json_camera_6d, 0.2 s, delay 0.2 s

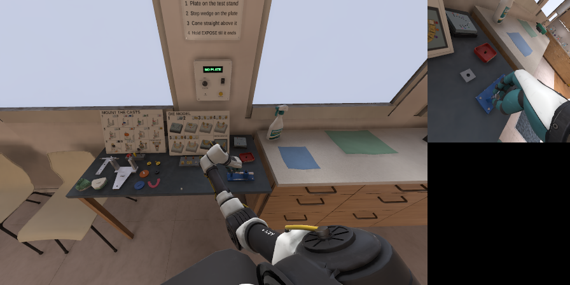R 105 162 825, -1 75 66, 92 -26 30, 8, tips 14 34 124, 24 58 126, 6 58 125, -10 42 58, -22 40 53. Base. Head -26 41. Camera 729, 0 -76 -66
{"arm": {"position": [0.105, 0.162, 0.825], "rotation": [-0.395, -0.606, 0.691, 0.919, -0.255, 0.302], "gripper": 0.008, "thumb": [0.014, 0.034, 0.124], "index": [0.024, 0.058, 0.126], "middle": [0.006, 0.058, 0.125], "ring": [-0.010, 0.042, 0.058], "little": [-0.022, 0.040, 0.053]}, "base": [0.000, 0.000, 0.000], "head": [-0.446, 0.712]}

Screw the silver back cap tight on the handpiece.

{"arm": {"position": [0.106, 0.162, 0.825], "rotation": [0.408, -0.603, 0.686, 0.913, 0.266, -0.309], "gripper": 0.000, "thumb": [0.015, 0.040, 0.122], "index": [0.023, 0.053, 0.124], "middle": [0.006, 0.054, 0.123], "ring": [-0.010, 0.042, 0.058], "little": [-0.021, 0.040, 0.053]}, "base": [0.000, 0.000, 0.000], "head": [-0.444, 0.711]}
